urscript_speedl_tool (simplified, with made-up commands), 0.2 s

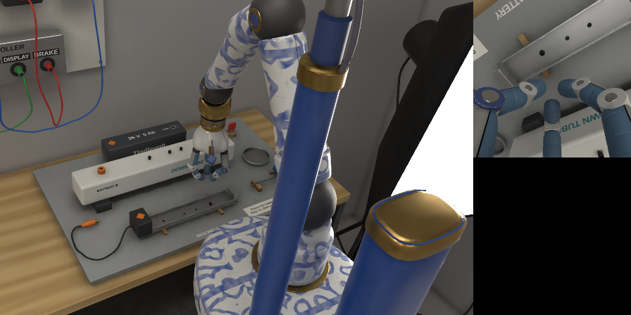R 24 863 1042, 0 100 0, -89 0 46, 15, tips 0 -16 146, 13 8 146, -13 8 147. Base. Camera 1797, 7 61 79, 99 -11 0

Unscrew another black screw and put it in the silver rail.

speedl(in_tool([-0.018, 0.045, -0.071, -0.01, 0.00, 2.08]), a=5)
rq_move(228)
set_thumb([0.000, 0.000, 0.000])
set_index([0.000, 0.000, 0.000])
set_middle([0.000, 0.000, 0.000])
set_base([0.000, 0.000, 0.00])
